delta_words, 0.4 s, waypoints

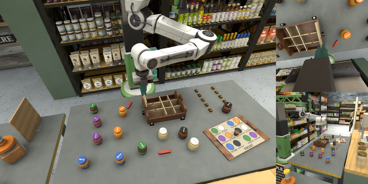R -6 522 591, 0 100 0, -99 0 -17, 3. Base. Camera 689, -4 66 75, 100 7 0

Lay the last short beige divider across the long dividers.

R right 56 down 58 away 10 tipaway 0 close 3
